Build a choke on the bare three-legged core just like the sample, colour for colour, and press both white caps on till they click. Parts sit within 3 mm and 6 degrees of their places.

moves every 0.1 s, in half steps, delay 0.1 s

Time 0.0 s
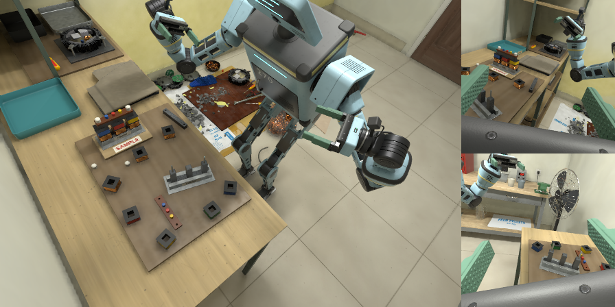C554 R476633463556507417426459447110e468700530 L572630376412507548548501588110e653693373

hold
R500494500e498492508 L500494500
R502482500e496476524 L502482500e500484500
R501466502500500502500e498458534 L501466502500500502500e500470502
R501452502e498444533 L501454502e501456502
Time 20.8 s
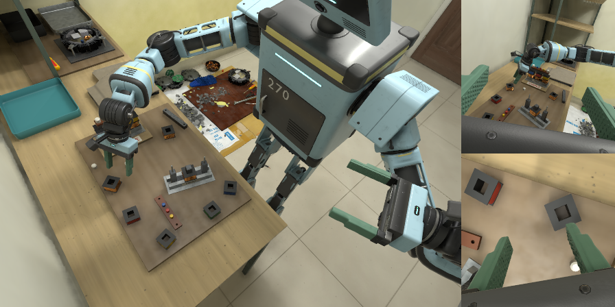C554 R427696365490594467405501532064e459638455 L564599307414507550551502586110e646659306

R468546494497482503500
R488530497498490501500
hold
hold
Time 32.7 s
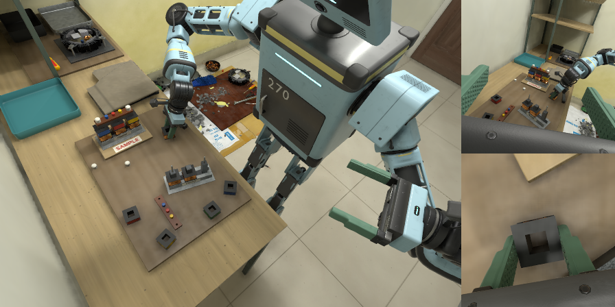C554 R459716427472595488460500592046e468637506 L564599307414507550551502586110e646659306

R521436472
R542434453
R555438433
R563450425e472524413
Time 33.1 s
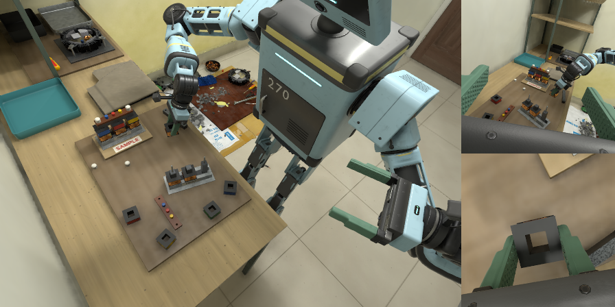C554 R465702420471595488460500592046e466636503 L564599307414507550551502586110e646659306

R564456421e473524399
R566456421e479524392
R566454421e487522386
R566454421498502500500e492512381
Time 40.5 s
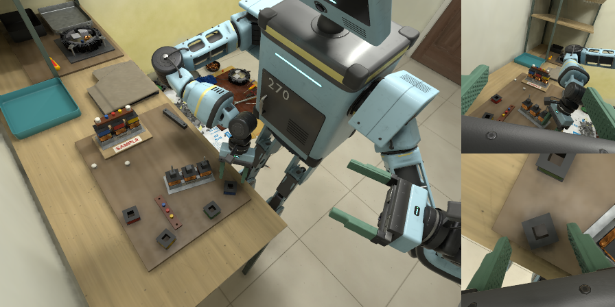C554 R524701366495595468401499514066e467636430 L564600307414507550551502586110e646660306

R500522500
R500506500500498500500
hold
hold
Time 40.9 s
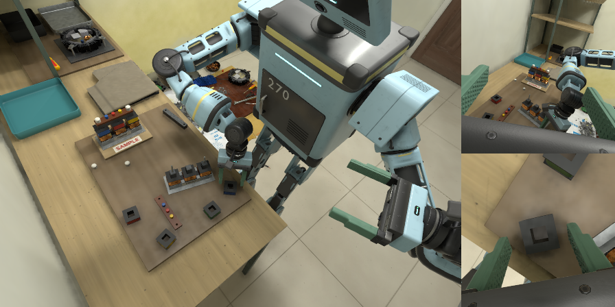C554 R524707366498595468400500506066e467638432 L564599307414507550551502586110e646659306

R500518500
R500538498500498500500
R500546498
R498542500
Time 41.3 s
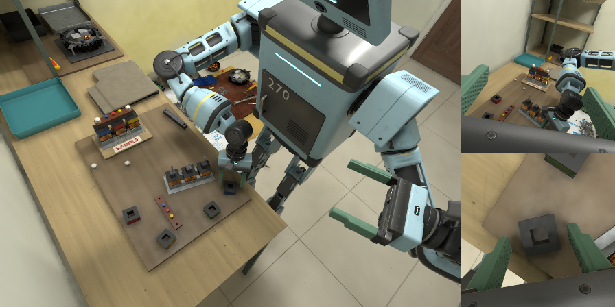C554 R524711366498595468400500505066e467640432 L564599307414507550551502586110e646659306

R500526500
hold
hold
R498500500500500500469
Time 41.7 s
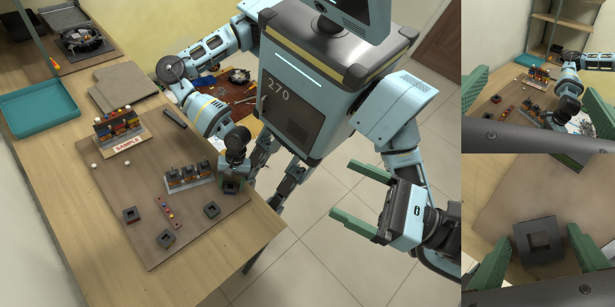C554 R524716366498595468400500505066e469644432 L564599307414507550551502586110e646659306

hold
hold
hold
hold
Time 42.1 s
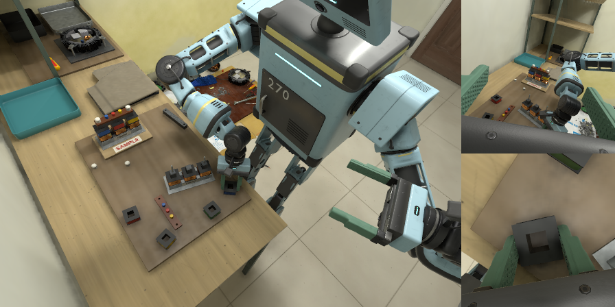C554 R524716366498595468400500505046e469644432 L564599307414507550551502586110e646659306

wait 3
R500480502500506500500
R498460501500512500500e493478494
R492440500500522500500
R487428501500530500500
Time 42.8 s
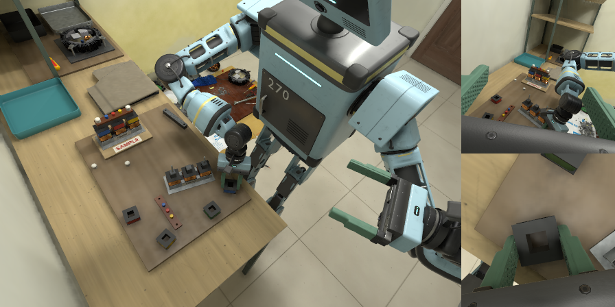C554 R524712366497595468400500509046e468642432 L564599307414507550551502586110e646660306

R477424503500534500500
R464426504500536500500
R452432503500538500500e485462513
R442440502500538500500e484462517
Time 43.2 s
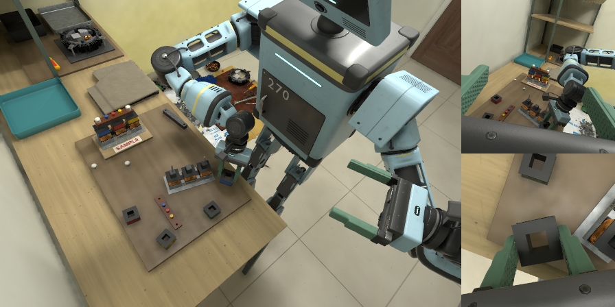C554 R519697366489595470406500533046e465636432 L564599307414507550551502586110e646660306

R435450505500536500500
R428460507500536500500
R422466506500538500500
R420474507500538500500
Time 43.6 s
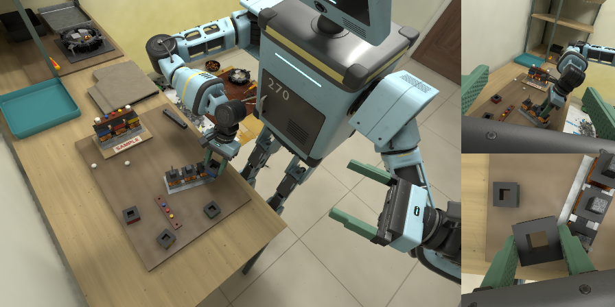C554 R505685367482595474419500558046e462629438 L564600307414507550551501586110e646660306

R418480507500538500500
R418484507502536500500
R418488507500536500500
R420496507500536502500
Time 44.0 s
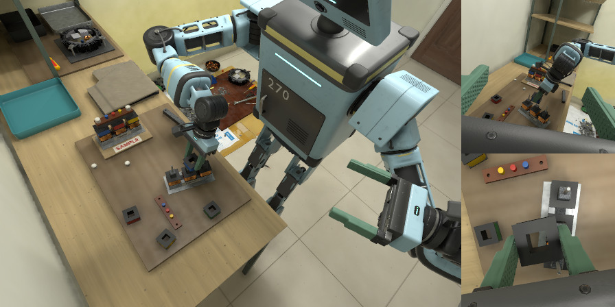C554 R487681368475595480438500579046e459626444 L564599307414507550551502586110e646660306

R435512507500534502500e497498514
R453526505500528500500
R475538502500516500500
R492546500
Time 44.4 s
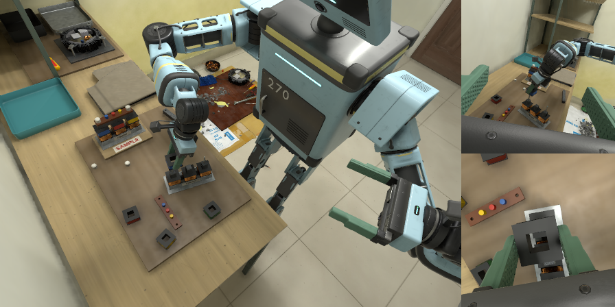C554 R473683370471595487459500591046e458626448 L564599307414507550551502586110e646659306

R500546500
R502540500
R502526500
hold
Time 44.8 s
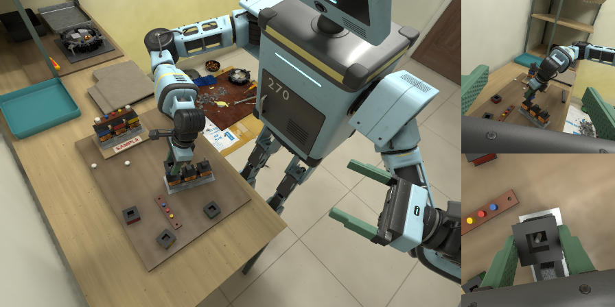C554 R472693370471595488461500592046e459631448 L564599307414507550551502586110e646659306

hold
hold
R500502500
R500506500
R500510500
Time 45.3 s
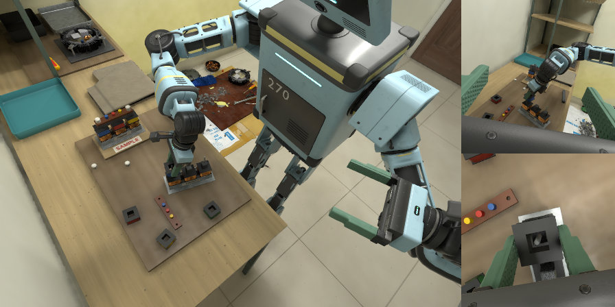C554 R472694370470595488461500592046e459632448 L564599307414507550551502586110e646659306

R500512500
R500510500
R500510500
R500510500
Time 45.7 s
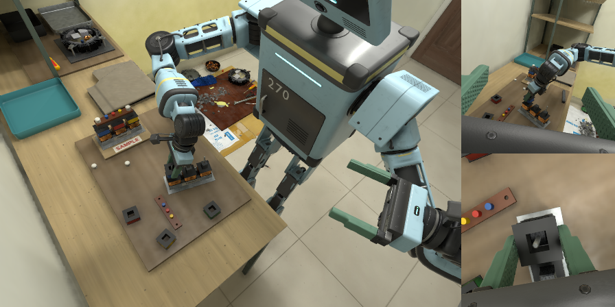C554 R472697370471595488461500592046e459633448 L564599307414507550551502586110e646659306

R500510500
R500510500
R500512500
R500512500
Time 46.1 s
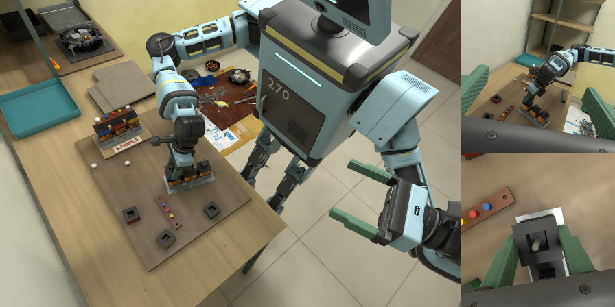C554 R472699370471595487461500592046e460635448 L564599307414507550551502586110e646659306

R500510500
R500510500
R500510500
R500510500
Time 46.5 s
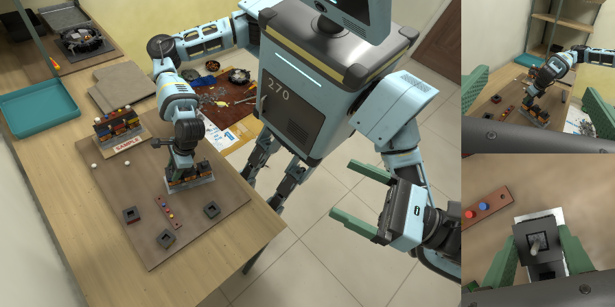C554 R472702370471595488461500592046e460636448 L564599307414507550551502586110e646659306

R500508500
hold
hold
hold
R500502500500498500512
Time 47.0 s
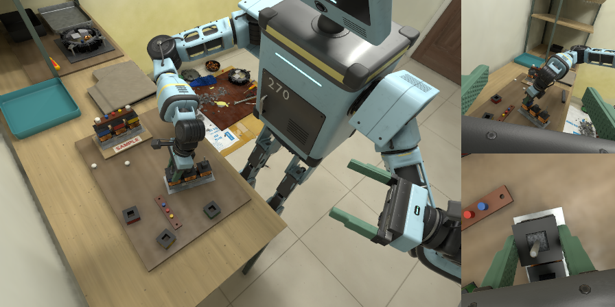C554 R472702369470595488461500592046e460636447 L564599307414507550551502586110e646659306

R500500500
hold
hold
hold
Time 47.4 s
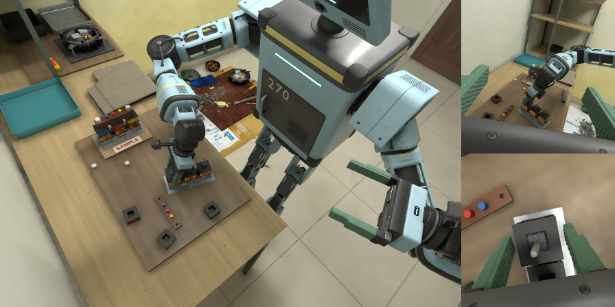C554 R472702369470595488460500592058e460636447 L564599307414507550551501586110e646660306

hold
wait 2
R500480500
R499460498
R484448482e494468492
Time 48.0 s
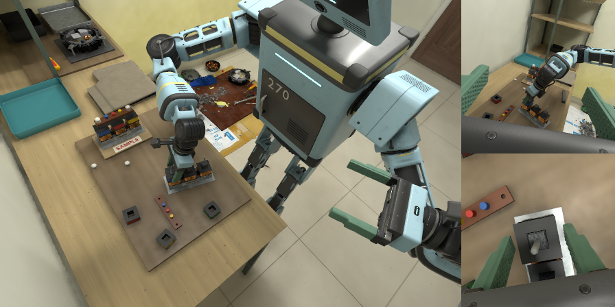C554 R472700369470595487460500592058e460636448 L564599307414507550551502586110e646660306

R469454466500498502503e496468481
R451474447498496501500e503480470
R440500434500494502505
R437514429500494502500
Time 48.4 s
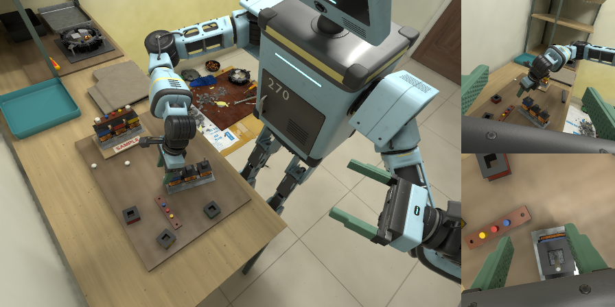C554 R463692361470594486459500591063e460630444 L564599307414507550551502586110e646660306

R437518429497494503500
R434518431497496503500
R436520431497496503503
R443530437497494503500
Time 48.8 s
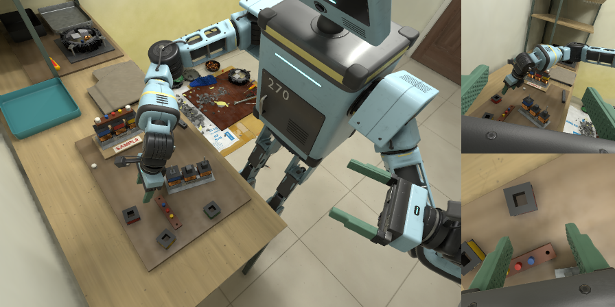C554 R450696345469594484455500589066e465631432 L564599307414507550551502586110e646659306

R454542446
R469546466500496502500
R485544484
R495528497
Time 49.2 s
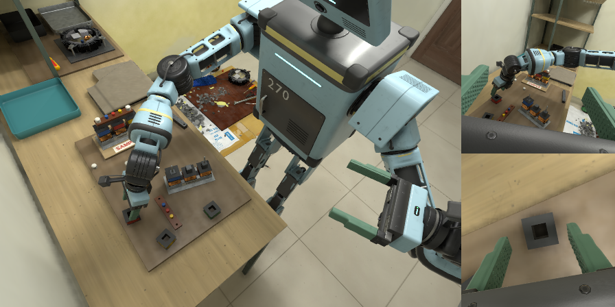C554 R441704336468593483452500588066e473635420 L564600307414507550551502586110e646659306

hold
R500502500498500501500
hold
hold
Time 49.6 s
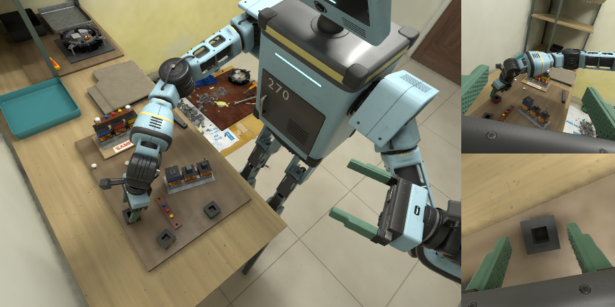C554 R441706335468593482452500588066e474637419 L564599307414507550551502586110e646659306

R498518500
R498538500
R500548500
R498542500
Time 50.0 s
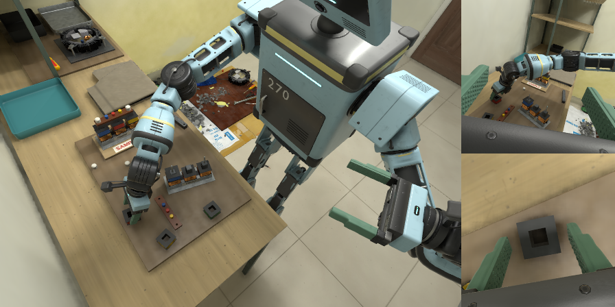C554 R441712335468593482452500588066e476639418 L564600307414507550551502586110e646660306

R498526500
hold
hold
R500500502502502500469
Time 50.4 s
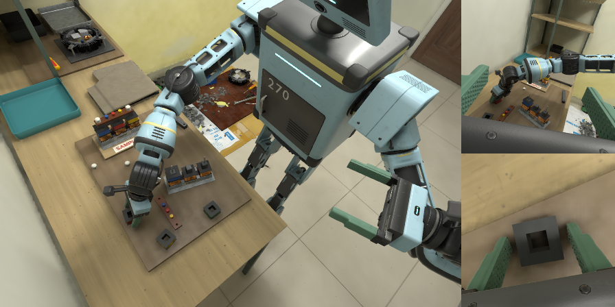C554 R441716335468593482452500588066e478642416 L564599307414507550551502586110e646660306

hold
R500500500500500500500
hold
hold
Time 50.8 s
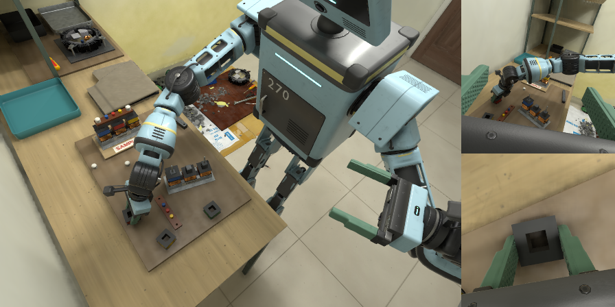C554 R440716335467593483453500588046e479642416 L564599307414507550551502586110e646660306

hold
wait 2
R502480500
R503456503
R508430508500502500500
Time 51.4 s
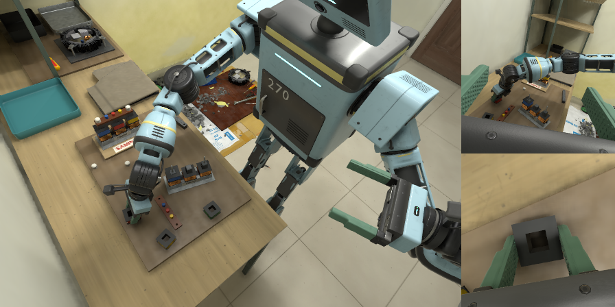C554 R441714335467593483453500588046e478641417 L564600307414507550551501586110e646660306

R522418518500504500500
R538418532
R547426542500502500500
R558436551500504500500
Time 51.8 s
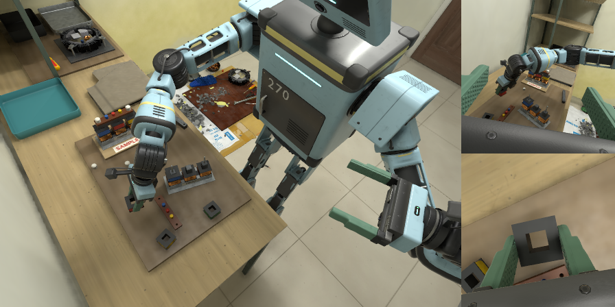C554 R447697341466593483454500589046e469634425 L564599307414507550551502586110e646660306

R565444555e470468548
R568454558500504498500
R570458560
R573466563502504499500
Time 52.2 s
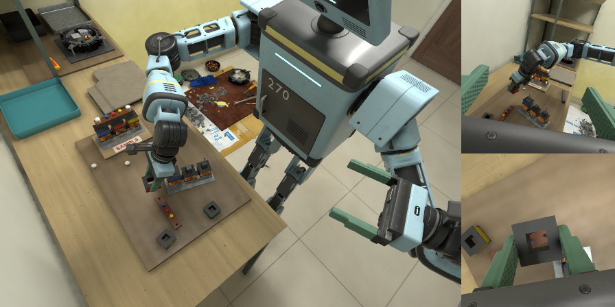C554 R460686353466593483457501590046e462627436 L564599307414507550551502586110e646659306

R573470565
R575482565502504499500
R573496565
R564524557500504500500e498514516
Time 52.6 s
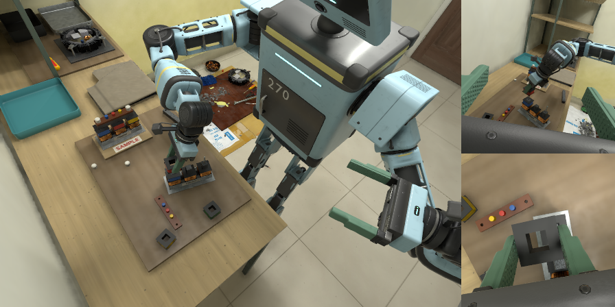C554 R476681367466593485459500591046e459626444 L564599307414507551551502586110e646660306

R553550544
R533556526
R514550512502502499500
R503534503
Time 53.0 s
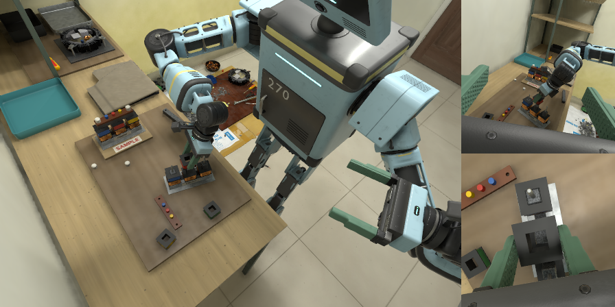C554 R485690375466593485460500592046e459631446 L564599307414507550551502586110e646660306

R502518500
hold
hold
hold
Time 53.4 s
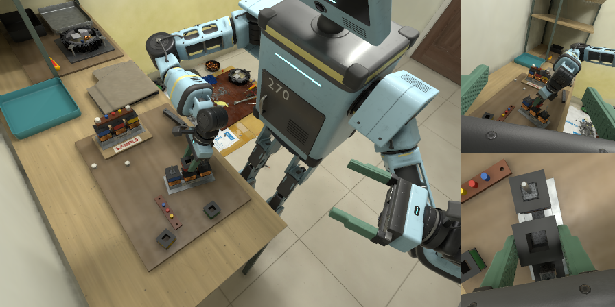C554 R485694375466593486461500592046e460633446 L564599307414507550551502586110e646659306

R498502500
R499506498
R499510498
R500510500
R500510500
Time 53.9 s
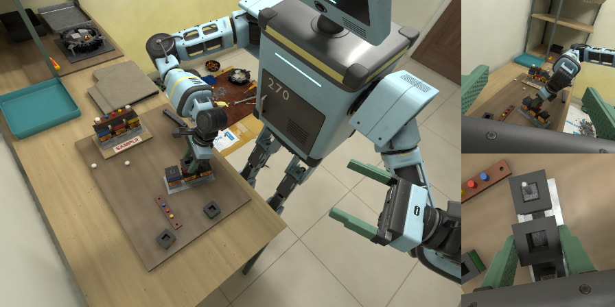C554 R485695375466593486461500592046e460634446 L564599307414507550551502586110e646659306

R500510500
R502512500
R500514500
R500512498
